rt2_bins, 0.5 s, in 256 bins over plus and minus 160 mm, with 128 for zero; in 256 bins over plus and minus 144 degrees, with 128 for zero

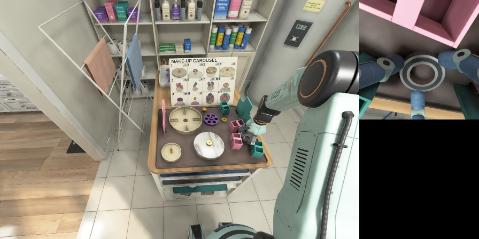R 450 -194 870, 0 0 -100, 97 -26 0, 46, tips 0 -27 145, 29 15 146, -29 15 146. Base. Camera 49 205 1533, 64 -4 -76, -6 -100 0

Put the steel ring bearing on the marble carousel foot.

0 126 136 178 127 127 128 199 128 128 128 128 128 128 128 128 128 128 128 128
